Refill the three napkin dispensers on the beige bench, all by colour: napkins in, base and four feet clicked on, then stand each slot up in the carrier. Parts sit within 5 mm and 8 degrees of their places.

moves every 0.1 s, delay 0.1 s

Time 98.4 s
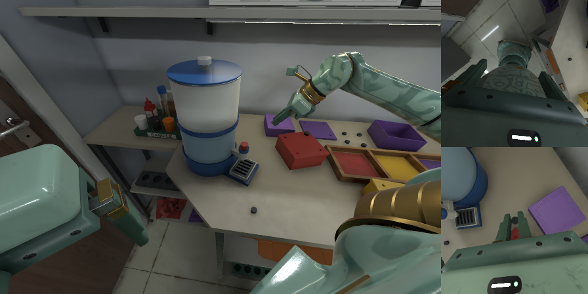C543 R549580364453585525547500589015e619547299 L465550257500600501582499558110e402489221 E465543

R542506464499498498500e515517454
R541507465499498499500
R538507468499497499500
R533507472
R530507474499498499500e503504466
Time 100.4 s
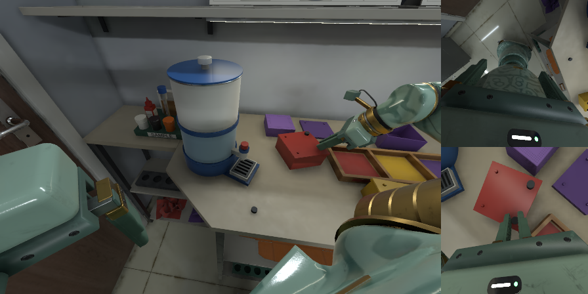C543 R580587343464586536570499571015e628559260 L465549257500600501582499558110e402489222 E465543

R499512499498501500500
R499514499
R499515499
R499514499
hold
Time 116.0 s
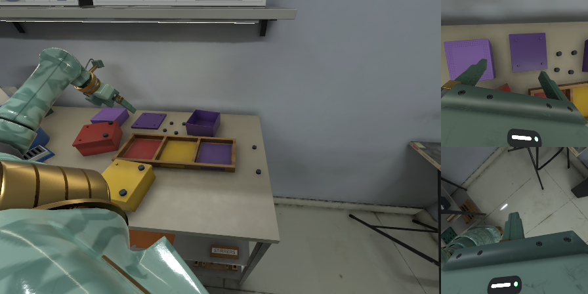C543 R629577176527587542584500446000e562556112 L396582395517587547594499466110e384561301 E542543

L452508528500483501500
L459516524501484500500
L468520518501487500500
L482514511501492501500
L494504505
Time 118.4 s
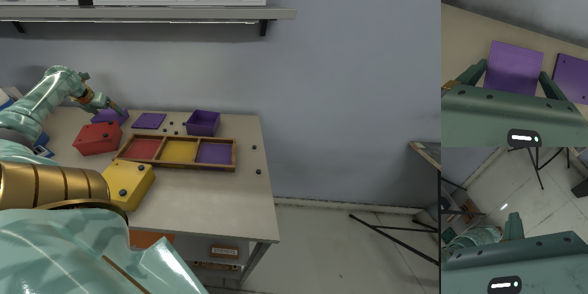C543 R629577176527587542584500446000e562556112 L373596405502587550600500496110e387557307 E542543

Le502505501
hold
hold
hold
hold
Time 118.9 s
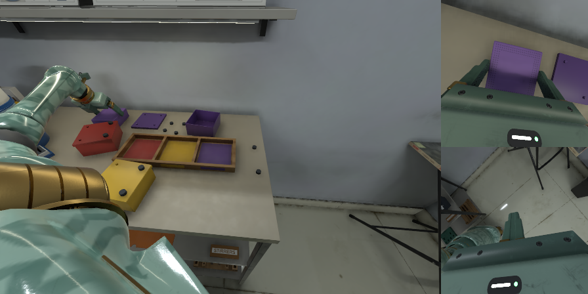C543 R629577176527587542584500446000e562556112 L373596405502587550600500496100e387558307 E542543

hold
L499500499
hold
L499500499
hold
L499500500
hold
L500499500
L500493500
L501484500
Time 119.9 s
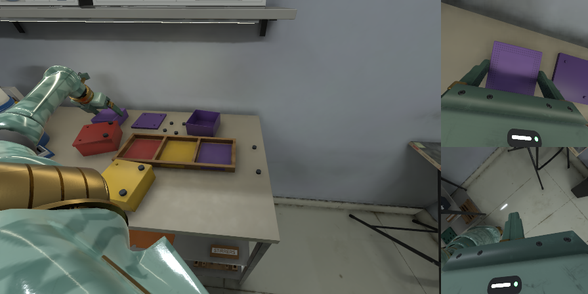C543 R629577176527587542584500446000e562556112 L373596404502587550600500496100e387558307 E542543

L506469499500501500500
L514458499500502500500
L528462498500503500500
L541475496500503500500
L550488495500504500500e499501498
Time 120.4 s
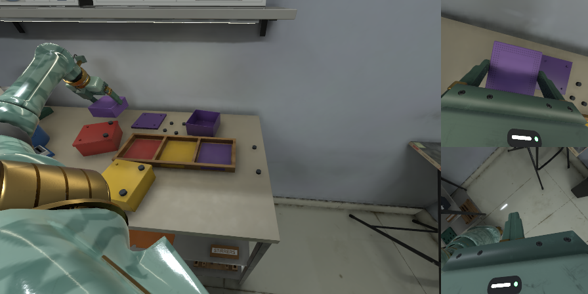C543 R629577176527587542584500446000e562556112 L381580404503587550600500493100e387554308 E542543

L554496495500504499500e500501500
L555500495500503499500e501500502
L555500495500503499500e502497504
L555500495500504499500e504495508
L555500495500504499500e505492510
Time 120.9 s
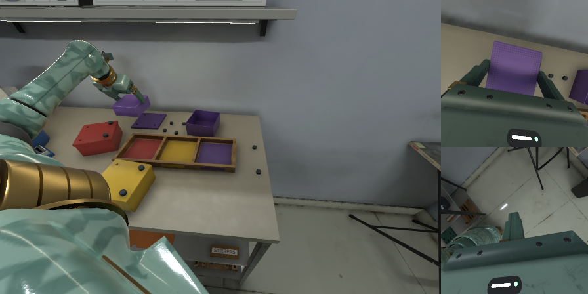C543 R629577176527587542584500446000e562556112 L408578402506586550599500488100e387554309 E542543

L555501494499504499500e507490513
L555501494e508488514
L555500495500503500500e510489515
L554500495500504500500
L554499494500504499500
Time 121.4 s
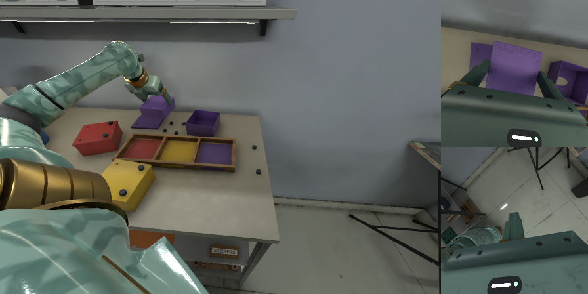C543 R629577176527587542584500446000e562556112 L436578400508586550599500483100e390549315 E542543

L553500494499503499500
L553500494500503500500
L554500495500504500500
L553499495500504500500
L552499495500503499500
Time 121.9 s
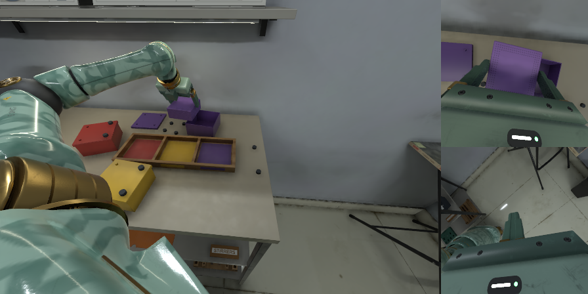C543 R629577176527587542584500446000e562556112 L464578398511587549597500477100e400540326 E542543

L548499495500503499500
L541500496e526486517
L525499497500502500500e517490510
Le506495503
hold
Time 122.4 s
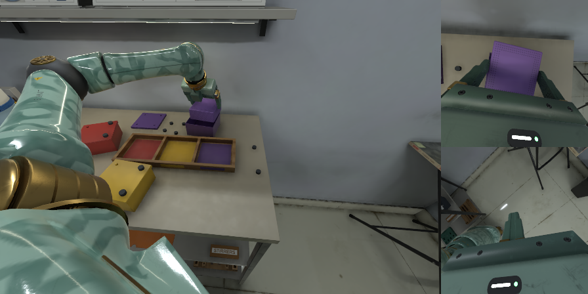C543 R629577176527587542584500446000e561556112 L484578396513587548596500473100e413533335 E542543

hold
L493501494505498499500
L489502488508496498500
L490504489507497498500
L496505495
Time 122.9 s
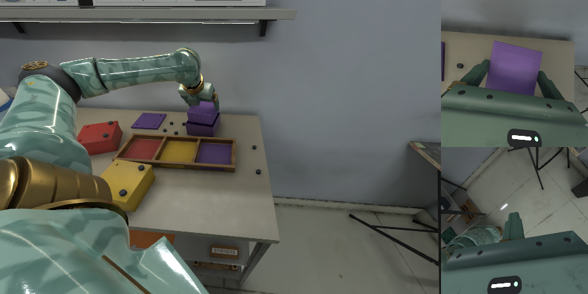C543 R629577176527587542584500446000e562556112 L481579393513583555597500476100e410535333 E542543

L499505497
L499502496499500500500
L499503497497500500500
L500504500496500501500
L501506502495500502500
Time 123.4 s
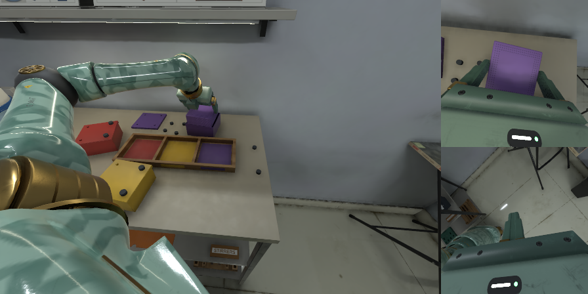C543 R629577176527587542584500446000e562556112 L481581392513583554597500477100e408537332 E542543

L500506502494500502500
hold
L500500500
hold
hold
L500505500
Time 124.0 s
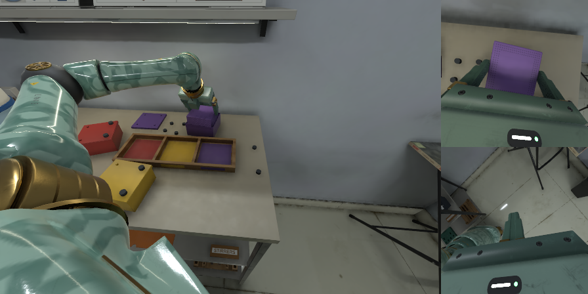C543 R629577176527587542584500446000e562556112 L481583393511587549597501477100e410535333 E542543

L499511500
L499513500
L499512500500500500510
L500507500
L500503500
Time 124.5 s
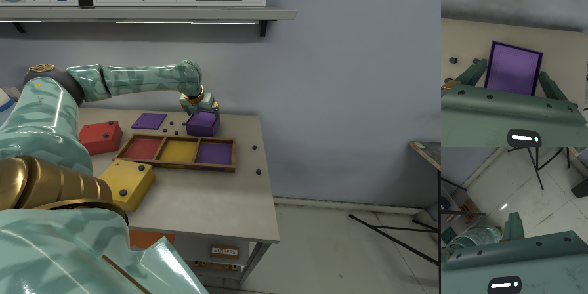C543 R629577176527587542584500446000e562556112 L481588393511587549597501477110e411537333 E542543

hold
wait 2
L500493500
L496486500499500501492
L477487501495498501500
L455495502491497501500
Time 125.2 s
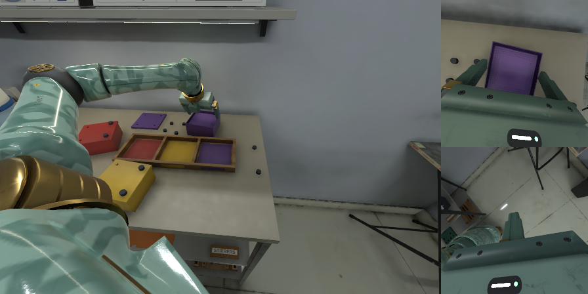C543 R629577176527587542584500446000e561556112 L480586393511587548597501477102e410536333 E542543

L443500503488496502500
L441501504488496502500
L442501503488496503500
L442501502487496503500
L441503502487495503500
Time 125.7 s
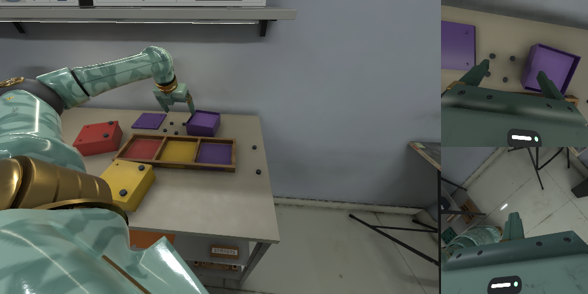C543 R629577176527587542584500446000e561556112 L453585394507595531598499483102e400541326 E542543

L442506503488495502500
L443511503488496502500
L446515502488496503500
L455522501489496503500
L467525501491497503500
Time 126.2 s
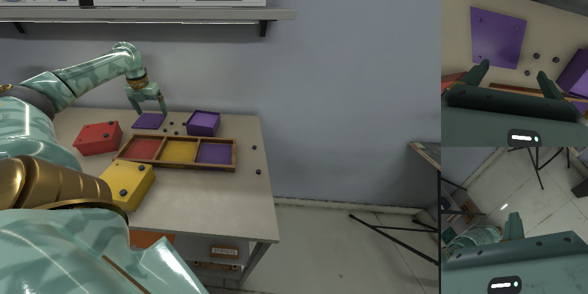C543 R629577176527587542584500446000e562556112 L424590395502600509599498490102e397543323 E542543

L482517500494498502500
hold
hold
L500499500
L500501501
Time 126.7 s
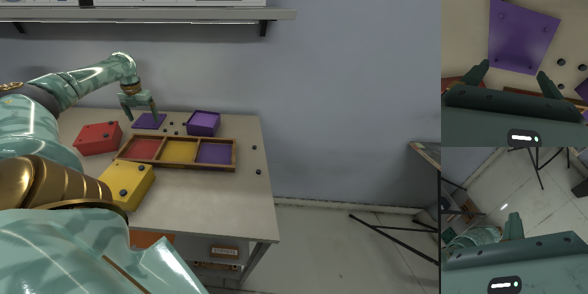C543 R629577176527587542584500446000e562556112 L415597394500600500600500493102e399542325 E542543

L499507501
L499513501500501500500
L498513501
L499509500
L500506499
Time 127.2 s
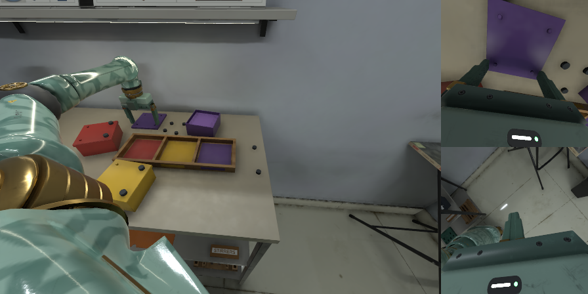C543 R629577176527587542584500446000e562556112 L415601395500600500600500492102e399542325 E542543

L500505499
L500503500
hold
hold
L500502499
L500501499500500500480
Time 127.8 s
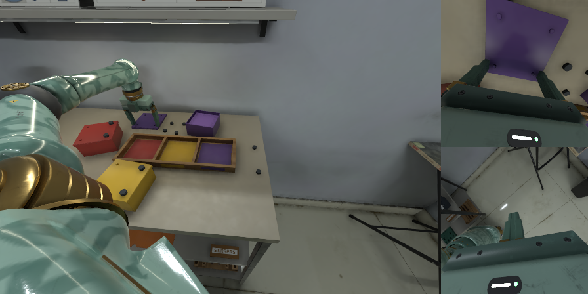C543 R629577176527587542584500446000e562556112 L415602395501600500600499492102e399543325 E542543

L499500499
hold
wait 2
L500500500500500501493
L500500500500500501504
hold
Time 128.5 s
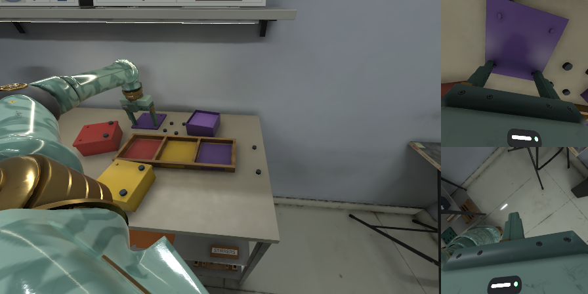C543 R629577176527587542584500446000e562556112 L415602395500600500600500492087e399543325 E542543

L500501500500500500500
hold
hold
L499492500
L501482500
L507467499500501500500
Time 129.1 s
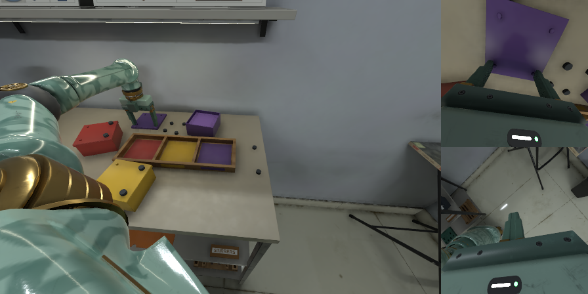C543 R629577176527587542584500446000e562556112 L415601395500600500600500492087e399543325 E542543

L514458497500502500500
L528464495500503500500
L541478494500503500500
L550491493500504500500
L552497492499504500500
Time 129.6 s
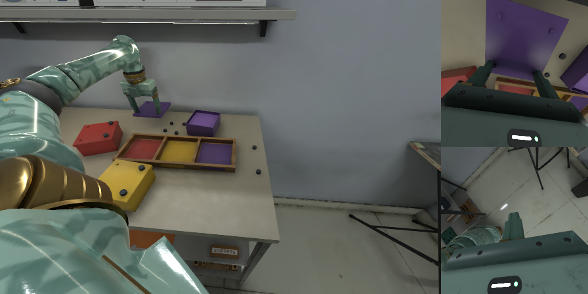C543 R629577176527587542584500446000e562556112 L425585393500600501599500489087e401540326 E542543

L553499491499503499500
L553500492500503499500
L552500492500503500500e519490514
L552500492500503500500
L552499492500503499500
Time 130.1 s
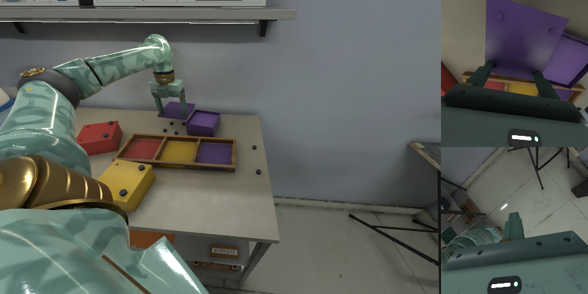C543 R629577176527587542584500446000e562556112 L453585390499600500598501483087e409537333 E542543

L551499492500504499500
L545495493
L536491494500502500500
L521492496
L508496499500501499500
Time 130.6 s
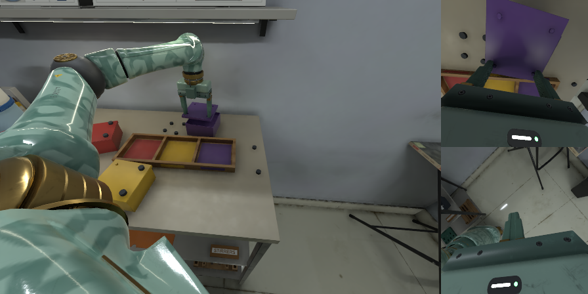C543 R629577176527587542584500446000e561556112 L477583386499600500597501478087e423533339 E542543

hold
L498500500
L499500499
L498503494501500499500
L496506490502501497500
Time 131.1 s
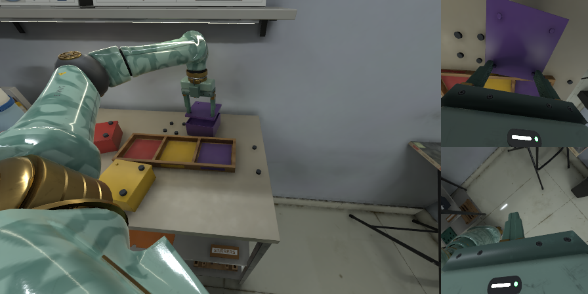C543 R629577176527587542584500446000e562556112 L479582386500600500597500477087e424532340 E542543

L494507487502501496500
L495507487501500496500
L497506492500500497500
L499506497
L500506500
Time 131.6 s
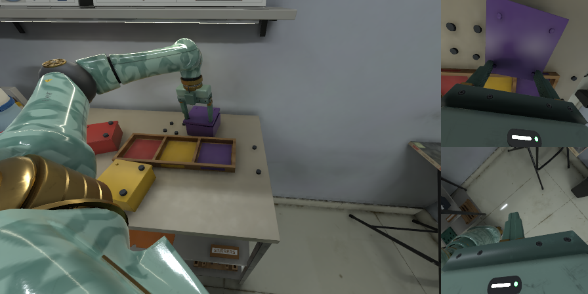C543 R629577176527587542584500446000e562556112 L477586381506600503597495476087e416535337 E542543

L500505500
L501502501
L502501501
L503500502
L503500501
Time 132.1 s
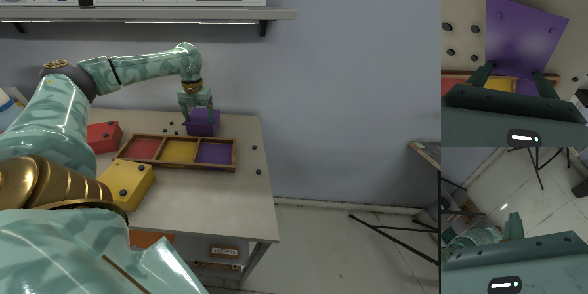C543 R629577176527587542584500446000e562556112 L478588381506600502597495476087e417536337 E542543

L502500501500500501500
L501500501500500502500
L501500500499500502500
L501501500499500502500
L500501500499500502500
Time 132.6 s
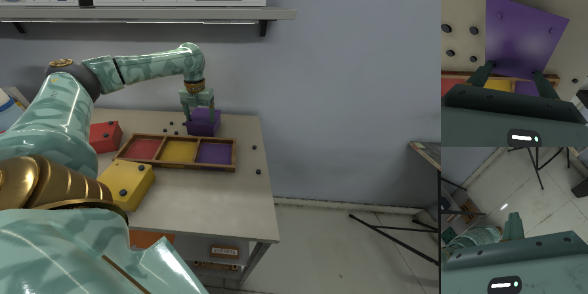C543 R629577176527587542584500446000e562556112 L479588382504600502597497476087e419535338 E542543

L500501500499500502500
L500501500499500502500
L501501500499500502513
L501500500499500502500
L500500500
